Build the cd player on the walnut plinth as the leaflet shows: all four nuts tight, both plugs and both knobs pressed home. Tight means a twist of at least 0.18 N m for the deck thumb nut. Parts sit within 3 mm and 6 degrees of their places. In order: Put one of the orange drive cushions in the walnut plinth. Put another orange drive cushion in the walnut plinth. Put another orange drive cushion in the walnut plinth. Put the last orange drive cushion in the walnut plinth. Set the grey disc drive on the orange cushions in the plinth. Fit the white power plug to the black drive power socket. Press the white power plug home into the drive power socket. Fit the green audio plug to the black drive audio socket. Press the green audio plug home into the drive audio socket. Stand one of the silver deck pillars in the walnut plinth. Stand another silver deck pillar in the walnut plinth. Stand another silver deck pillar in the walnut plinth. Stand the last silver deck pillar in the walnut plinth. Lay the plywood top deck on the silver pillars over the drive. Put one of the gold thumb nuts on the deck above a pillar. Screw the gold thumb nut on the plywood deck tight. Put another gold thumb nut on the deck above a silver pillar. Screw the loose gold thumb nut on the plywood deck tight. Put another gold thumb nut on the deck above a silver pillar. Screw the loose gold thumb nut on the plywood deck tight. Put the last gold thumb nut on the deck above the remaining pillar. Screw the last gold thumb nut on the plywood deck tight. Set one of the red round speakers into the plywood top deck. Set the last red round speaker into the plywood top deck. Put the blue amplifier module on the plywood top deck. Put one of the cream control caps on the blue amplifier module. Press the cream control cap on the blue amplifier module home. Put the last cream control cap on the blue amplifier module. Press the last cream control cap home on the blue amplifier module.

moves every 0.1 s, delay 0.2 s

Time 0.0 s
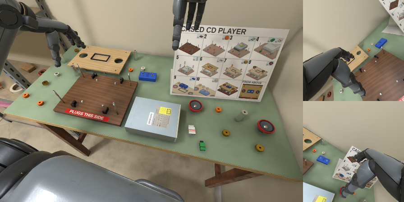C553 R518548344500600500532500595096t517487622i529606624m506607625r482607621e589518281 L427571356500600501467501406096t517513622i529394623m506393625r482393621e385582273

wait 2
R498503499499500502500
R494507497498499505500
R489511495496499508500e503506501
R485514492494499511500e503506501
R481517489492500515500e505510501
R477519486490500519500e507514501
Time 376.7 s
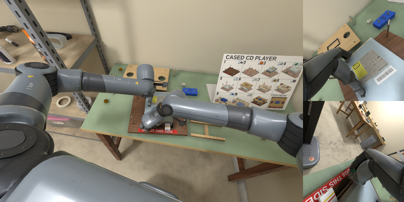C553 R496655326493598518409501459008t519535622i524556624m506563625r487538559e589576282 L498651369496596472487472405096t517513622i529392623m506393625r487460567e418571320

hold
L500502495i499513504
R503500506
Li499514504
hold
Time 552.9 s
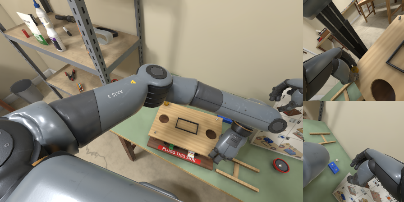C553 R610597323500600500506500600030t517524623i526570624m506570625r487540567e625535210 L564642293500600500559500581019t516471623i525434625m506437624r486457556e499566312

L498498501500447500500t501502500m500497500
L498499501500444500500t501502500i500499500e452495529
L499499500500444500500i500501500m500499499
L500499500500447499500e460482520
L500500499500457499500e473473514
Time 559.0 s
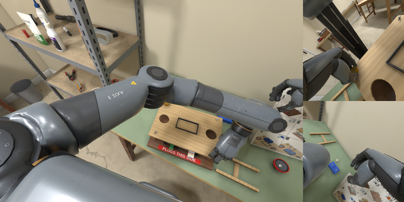C553 R611597323500600500506500600030t517524623i526570624m506570625r487540567e625535210 L564642293500600500560500580016t516470623i525436625m506439624r486457556e500567311

L500499500500497500500t500501500i500498500m500499500
L500498500500478499500t500502500i500498500m500498500
L500497501500457499500t500502500i500498500m500498500e466499528
L498497502500447500500t501504500i500497500m500496500
L498499501500444500500t501503500i500497500e452494530
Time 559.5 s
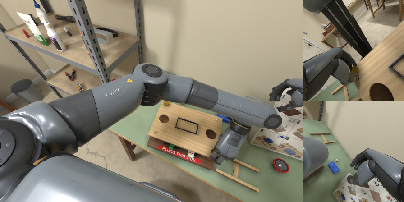C553 R610597323500600500506500600030t517524623i526570624m506570625r487540567e624535211 L564642293500600500540500591021t516473623i525433625m506436624r486457556e496567314

L499500500500444500500
L499499500500447500500i500499500m500497500r500502504
L500499499499456499500r500503506e473474514
R501500499 L500499499499466499500r500502508
L500500500500470500500
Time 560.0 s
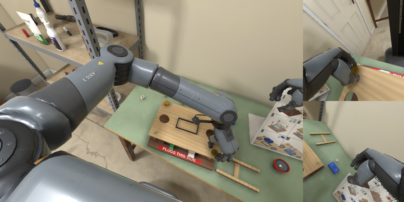C553 R611597323500600500506500600030t517524623i526570624m506570625r487540567e625535210 L564641294499600501446499584028t517476623i526430625m506432624r487458558e474562327

L499501500500472500500r500500505e494481503
R499500501 L498500499500472499500
L498499498500472499500
L499499498500472499500
L500500500500468499500
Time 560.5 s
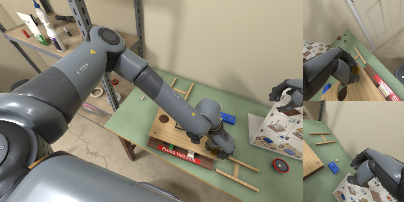C553 R610598323500600500506500600030t517524623i526570624m506570625r487540567e625535211 L563642293499600500410499543029t517476623i526430625m506431624r487460566e468552330

L501500500500459500500
L501500500501449500500
L501500500501445499500e507550477
L501500500501445499500
L501502499501445500500
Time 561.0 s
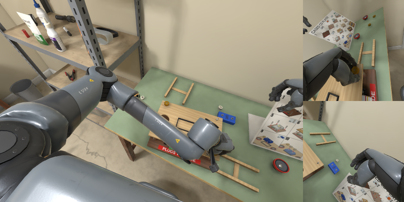C553 R611598323500600500506500600030t517524623i526570624m506570625r487540567e625535210 L563642293499600499405499469029t517476623i526430625m506431624r487460566e458579325

L500503499501452500500e531530470
L500502498501472501500
hold
hold
L499501501
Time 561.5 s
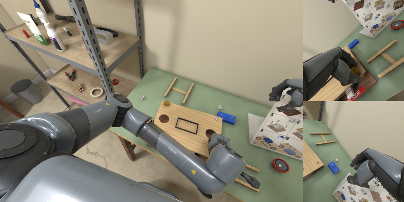C553 R610597323500600500506500600030t517524623i526570624m506570625r487540567e625535211 L563642293500600500452500412029t517476623i526430625m506431624r487460566e469596313

hold
Lt500497500i500505500m500504500
Lt500495500i499506500m500505500
L500500500500500500500
Lt500499500i499506499m500505500
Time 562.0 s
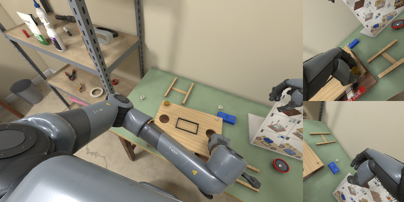C553 R610597323500600500506500600030t517524623i526570624m506570625r487540567e625535211 L564642293500600500452500412026t517475623i525432625m506432624r487460566e470596312

Lt500497499i500503499m500501499
Lt501487497i499507498m500505498r500500498
Lt502478493i499511497m500508496r500500497
Lt503475491i499512496m500509496
L500500500500506500500t503475491i499514495m500510496r500500497
L500501501500524500500t503480494i499512496m500508497r500500497
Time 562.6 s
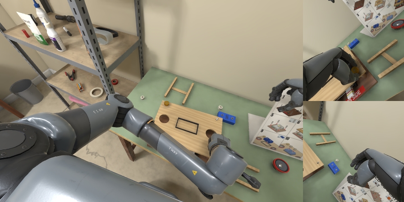C553 R610597323500600500506500600030t517524623i526570624m506570625r487540567e625535211 L564642293500600500452500412017t516471623i525436625m506438623r487460565e470596312

R500500500 L501501501500541500500t503483495i499511497m500506498e475474526
L500501501500548500500t503481494m500506498r500500497
L500501501499550500500t503478493i499512496m500507497e478464525
L500502501499550501500t503476491i499514495m500509496r500499497
L500502500499548500500e499453520
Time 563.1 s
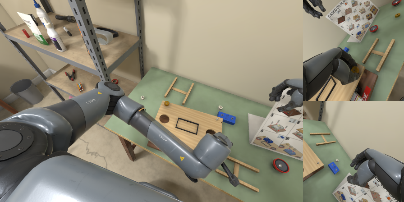C553 R611597323500600500506500600030t517524623i526570624m506570625r487540567e625535210 L564643293500600501411500455016t517470623i525436625m506439623r487460560e460583323

L500502500499545500500r500499498
L500502500499542501500r500499498
L500502500499535501500
L500502500500527501500e534449497
L500502501501523500500e522477496
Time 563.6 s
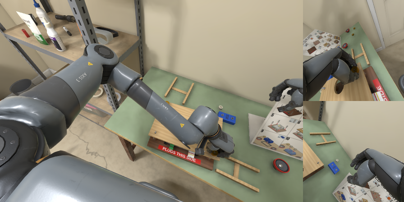C553 R611597323500600500506500600030t517524623i526570624m506570625r487540567e625535210 L564642293500600500405500531015t517470623i525436624m506439623r487458557e464560330

L500502500501523500500e506510498
L500502500500527501500e495539499
L499502500500536502500e502547494
L499502500500544501500
L500502499500548501500
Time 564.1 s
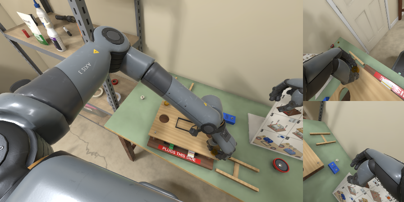C553 R611597323500600500506500600030t517524623i526570624m506570625r487540567e625535211 L564642294501600500430500571015t517470623i525436624m506440623r487458556e471555330

L499501499500543501500
L499501500500525501500
Le508498496
L498501500
hold
